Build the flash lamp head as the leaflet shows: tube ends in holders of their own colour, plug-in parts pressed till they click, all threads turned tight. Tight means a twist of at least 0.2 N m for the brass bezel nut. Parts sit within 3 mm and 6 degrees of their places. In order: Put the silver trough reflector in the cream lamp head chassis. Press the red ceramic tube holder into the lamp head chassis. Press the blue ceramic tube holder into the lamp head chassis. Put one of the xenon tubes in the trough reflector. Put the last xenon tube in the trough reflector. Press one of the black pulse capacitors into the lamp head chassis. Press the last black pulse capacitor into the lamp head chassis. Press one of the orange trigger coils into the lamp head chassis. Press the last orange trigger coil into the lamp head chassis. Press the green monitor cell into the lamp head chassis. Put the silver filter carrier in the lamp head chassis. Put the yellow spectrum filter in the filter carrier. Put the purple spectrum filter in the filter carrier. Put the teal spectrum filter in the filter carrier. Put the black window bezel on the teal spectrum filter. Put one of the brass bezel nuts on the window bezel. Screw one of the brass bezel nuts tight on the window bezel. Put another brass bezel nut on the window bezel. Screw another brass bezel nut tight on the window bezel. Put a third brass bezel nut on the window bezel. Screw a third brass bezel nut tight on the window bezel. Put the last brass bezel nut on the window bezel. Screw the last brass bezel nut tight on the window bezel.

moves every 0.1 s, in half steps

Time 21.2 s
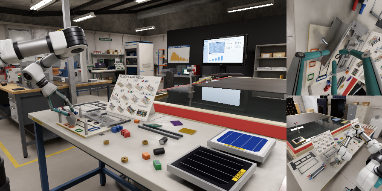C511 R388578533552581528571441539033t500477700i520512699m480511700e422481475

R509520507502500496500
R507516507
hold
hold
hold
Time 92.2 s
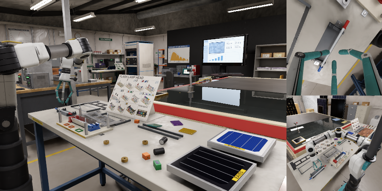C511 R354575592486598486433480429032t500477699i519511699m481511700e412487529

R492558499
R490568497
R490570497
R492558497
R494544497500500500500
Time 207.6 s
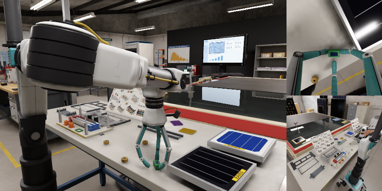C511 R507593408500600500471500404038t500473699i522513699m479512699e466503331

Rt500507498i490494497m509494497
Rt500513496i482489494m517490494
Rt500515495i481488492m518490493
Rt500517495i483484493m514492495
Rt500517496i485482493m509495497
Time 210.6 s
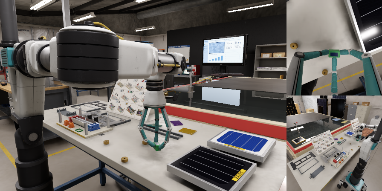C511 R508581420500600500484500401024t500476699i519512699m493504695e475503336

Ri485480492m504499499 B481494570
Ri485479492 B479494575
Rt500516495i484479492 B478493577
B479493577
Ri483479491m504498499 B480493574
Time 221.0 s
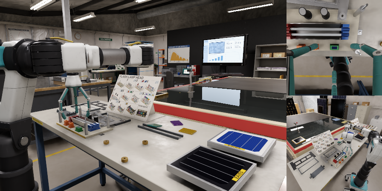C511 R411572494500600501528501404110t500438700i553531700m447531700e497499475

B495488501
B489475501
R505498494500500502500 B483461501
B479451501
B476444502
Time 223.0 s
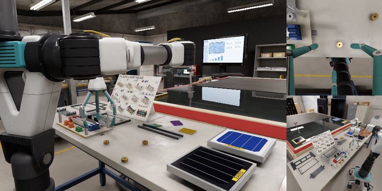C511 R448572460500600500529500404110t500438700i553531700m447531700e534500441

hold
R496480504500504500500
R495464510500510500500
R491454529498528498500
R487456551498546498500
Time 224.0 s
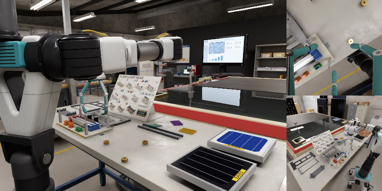C511 R443563482503600496462497407110t500438700i553531700m447531700e524494452

R475498614501600490500
R475500614501600490500
R475504612501600490500
R475504612503602488500
R475506612503602488500
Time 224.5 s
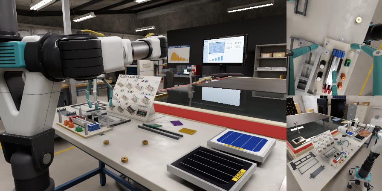C511 R439564505506599492411501454110t500438700i553531700m447531700e511492462

R475508612503602486500
R475510612505600486500
R475512612506600484500
R475512612506600484500
R475514612506600482500
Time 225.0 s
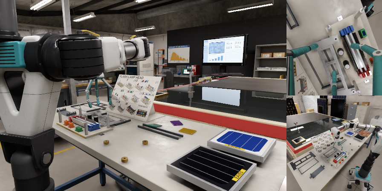C511 R434566528509599488403511522110t500438700i553531700m447531700e492492472

R477518610508598483500
R478522602508592483500
R481524591508582485500
R485526567507562489500
R490528541507540491500
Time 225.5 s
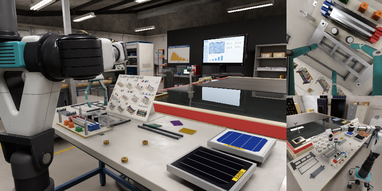C511 R431571546511598485432519571110t500438700i553531700m447531700e467496478

R494522520505522494500
R497512508
hold
hold
hold
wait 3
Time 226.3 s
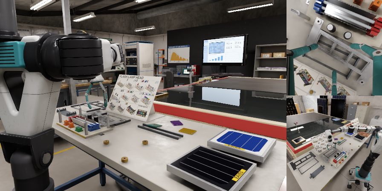C511 R431574548512598485437519576110t500438700i553531700m447531700e463498479

R500498496
hold
R500498496
hold
hold
R498508496
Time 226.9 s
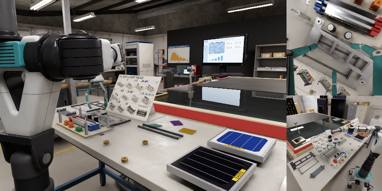C511 R431574548512598486437519575110t500438700i553531700m447531700e463498479

R500522496
R501542494500498500500
R503558492
R503568492
R503568492502500500500
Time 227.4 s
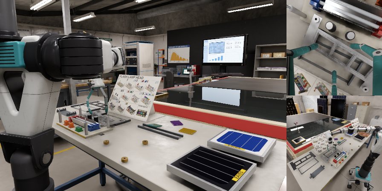C511 R432584547512598486436519575110t500438700i553531700m447531700e465502479

R501558492
R501542494
R498524496
hold
R498502498
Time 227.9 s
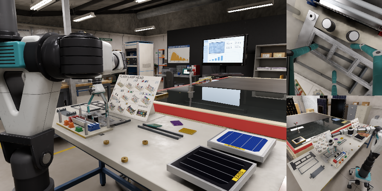C511 R432591547512598486437518575110t500438700i553531700m447531700e466507478

Rt500502500i498499500m502499500
Rt500508500i493496500m507496500
Rt500512500i490494500m510494500
Rt500512500i490494500m510494500
Rt500512500i490494500m510494500
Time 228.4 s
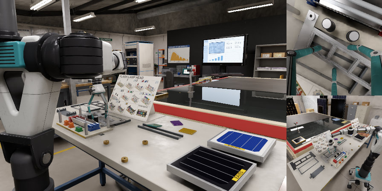C511 R432591547512598486437518575087t500452700i544525700m457525700e466507478

Rt500502500i498499500m502499500
Rt500505499i492496499m508496499
Rt500507498i486493498m514493498
Rt500509499i485492498m515492498
hold
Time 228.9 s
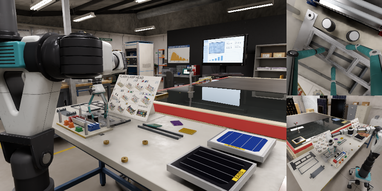C511 R432591547512598486437518575075t500462698i543520699m458520699e466507478

Rt500502500
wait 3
R496478500
R494456499500498500500
R492418501500494500500
R488392501500490502500
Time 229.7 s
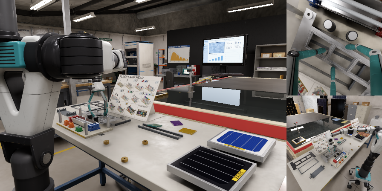C511 R432586547512598486436518575074t500464698i543520699m458519699e466504479

R484378498500478504500
R482380494499466508500
R481396490499452510500m514497498
R479414486499442512500
R480434482499436512500
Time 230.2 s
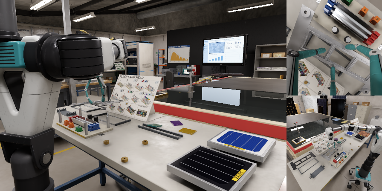C511 R429564547510599489419515557074t500464698i543520699m458519699e468493478

R478450480499432512500t500499500
R480462478499432512500i486497498
R480470478501432512500
R480476478501432512500i485497498
R480480478501432510500t500501500m515497498
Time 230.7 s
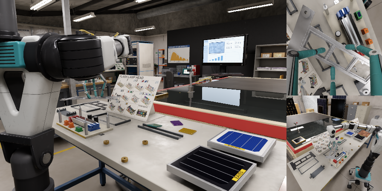C511 R425557543506600492401507514075t500463698i543520699m458519699e474489477

R482484478501430510500
R482486478501430510500
R482490478503432510500
R480492478503432508500
R480494478505432509500t500499500m514498498
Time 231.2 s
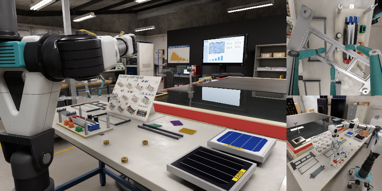C511 R421555539502600496406501466074t500464698i543520699m458519699e479488475

R480496478505430507500i486497498
R482498476505430507500i486497499
R482500476505430507500
R482500478505432507500t500501500m515497498
R480502478506432505500i485497498
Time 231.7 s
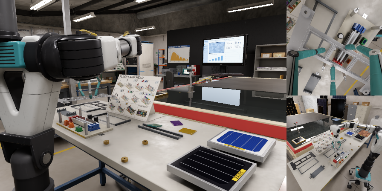C511 R418555535498600500432499426074t500463698i543520700m458519699e484489474

R482504476506432505500
R482504476508432505500
R482506476508432503500
R482506478508430503500t500499500i486497498m514498498
R482508478508430503500
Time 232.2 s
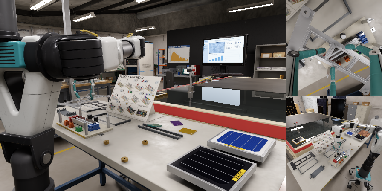C511 R415556532495600504469502405074t500464698i543520699m458519699e488491473

R480508478510430503500
R482510476510432501500
R482510476510432501500i485497498
R482512476510432499500t500501500m515497498
R482514476512432499500
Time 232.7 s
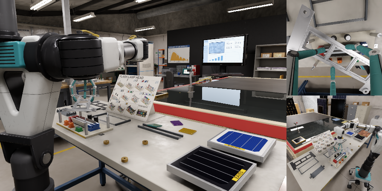C511 R411559527491599507521509403074t500463698i543519699m458519699e492493472

R480516476512432499500
R482518478512432499500
R484522480512438499500t500499500m514498498
R484524482510444499500i486498499m514498499
R485526484508458499500
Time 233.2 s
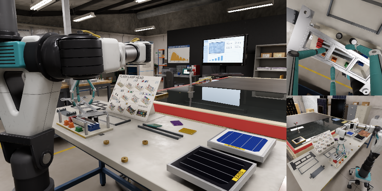C511 R408563524488599511558516420074t500463698i543519699m458519699e495496471

R489526489506470499500
R493520493t500501500i485497498m515497498
hold
hold
hold
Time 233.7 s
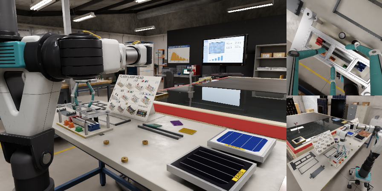C511 R407567523486598512571518432074t500464698i543519699m458519699e495499471

Rt500499500m514497498
Ri486497498
R496498500498500498500m514498498
R492502503495500493500m514497498
R489506505495500491500i485497498m515497498
R490506503495500491500t500501500
R494504501
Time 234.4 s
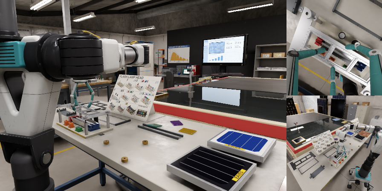C511 R406568523489599510571514432074t500463698i543519699m458519699e492499473

R496504500
R498504498
R498506498t500499500
R498504498i486498498m514498498
hold
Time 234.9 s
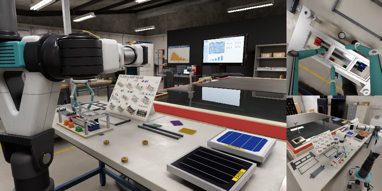C511 R406570523490599509572513431074t500463698i543519699m458519699e491499473

Rm514497498
Rt500501500i485497498m515497498
hold
hold
R498502500
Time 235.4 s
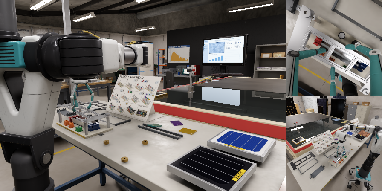C511 R406570523490599509572513431074t500464698i543519699m458519699e491499473

R498506500
R498512498t500499500i486497498m514497498
R496514498i486498498m514498498
R496518498i486498499
R496518498i486497499m514497498
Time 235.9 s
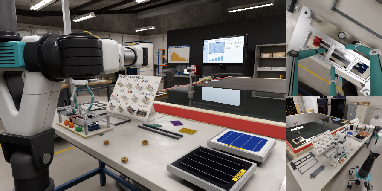C511 R406573523490599509572513431075t500463698i543520699m458519699e491500473

R498516498t500501500m515497498
R498512498i485497498
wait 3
Rt500499500m514498498
Ri486497498
hold
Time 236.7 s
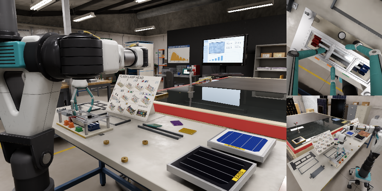C511 R406575523490599509572513431074t500463698i543519699m458519699e491502473

Rt500497500i488499499m512499499
Rt500489501i496504500m503504500
Rt500481501i506509500m493509500
Rt500481501i509510500m490511500
Ri510508500m489509500
Rt500495500i505503500m495504500
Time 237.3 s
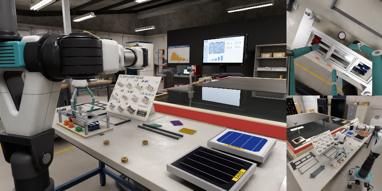C511 R406575523490599509572513431105t500441699i551529700m449530700e491502473

Rm499501500
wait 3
R504482498
R515466495t500503500i498499500m502498500
R545454488t500509500i493496500m507496500
R576456481498498498500t500513500i490494500m510494500
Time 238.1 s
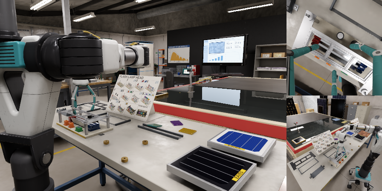C511 R409572523491599509572513431102t500443699i550529700m450529699e493500472

R611464475t500512500i490494500m510494500
R635472471496496498500t500505500i491495500m509495500
R650480469t500504500i496498500m504497500
R656486467496498496500i498499500m502499500e610490422
R656492467496498496500t500508499i493496499m507496499
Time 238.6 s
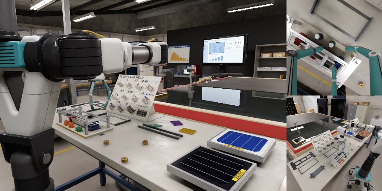C511 R435566518491599508573512433077t500456699i539523700m461522700e514498461

R656496467496498496500t500501500i498499500m503499500
R656500467494496495500m501500500
R656500467i503502501m497502501
R656500467496496496500m498501500
R656502467496498496500
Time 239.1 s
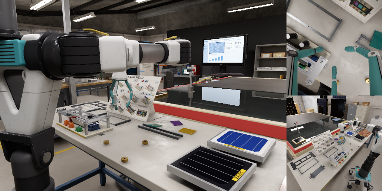C511 R467566512493600506575509434073t500457699i537522700m463522700e533498443

R656504467496498496500
R656506467496498496500
R656508467496498496500
R656508467496498496500
R658510467496498496500
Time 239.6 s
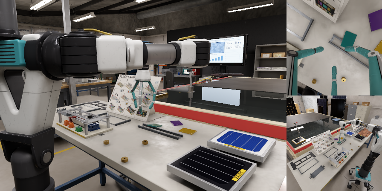C511 R499568506496600503576505435074t500457699i538522700m463522699e544499425

R656512467496496496500e531502427
R656514469e527502430
R656516469498496496500e522502438
R656520469499498494500
R652528467497498494500
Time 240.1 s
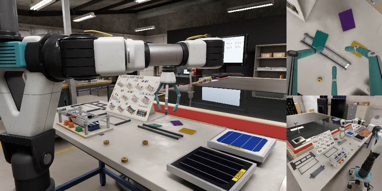C511 R531571500498600502577503437074t500457699i538522700m463522699e550500411

R638536469
R617542475498498496500
R582546482
R547544489
R519532494
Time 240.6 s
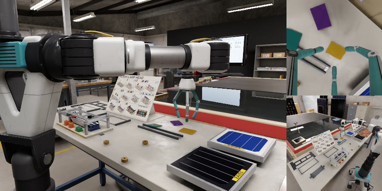C511 R554580496500600500578500437074t500457699i538522700m463522699e551503406

hold
hold
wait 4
R496496500
hold
hold
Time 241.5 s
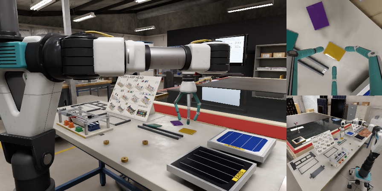C511 R555582496500600500578500437074t500457699i538522700m463522699e551504406

R496502498498500500500
R494512497
R492526495
R492540495
R493546493
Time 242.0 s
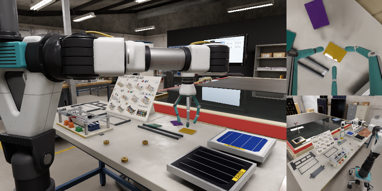C511 R554587495500600499578500437074t500457699i538522700m463522699e551505406

R493550493
R494542495
R496532498
hold
hold
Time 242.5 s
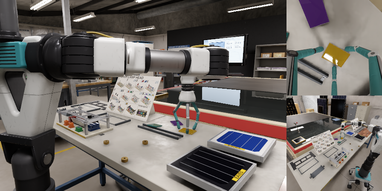C511 R554595495500600499578499437074t500457699i538522700m463522699e551508407

hold
R496498498t500503500i497498499m502498500
Rt500508500i493495499m507496500
Rt500512500i489494500m510494500
Rt500512500i490494500m510494500
Rt500501500i499500500m501499500
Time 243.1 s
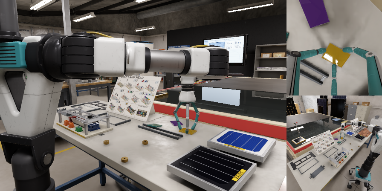C511 R553594495500600500578500437057t500466700i531518700m469517700e551508406

Rt500502499i494497498m506497499
Rt500508498i488494497m512494497
Rt500510498i487493497m514493497
hold
hold
R494482499
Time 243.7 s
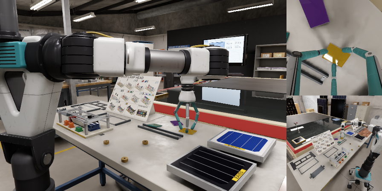C511 R553594495500600500578500437051t500471698i530515699m470516699e551508406

R484464500
R455444504m513494497
R425434507500502500500e499474506
R391434509
R368438511
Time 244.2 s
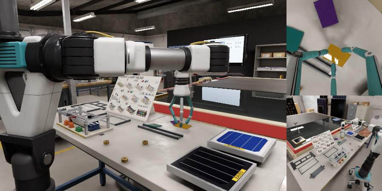C511 R544585496500600500578500437039t500475698i524512698m477512698e551504407

R354444512500502500500t500505500i490496499m510496499
R348450513500504500500t500506500i494497500m506497500
R360458512t500496502i506504503m494504503
R403472508
hold
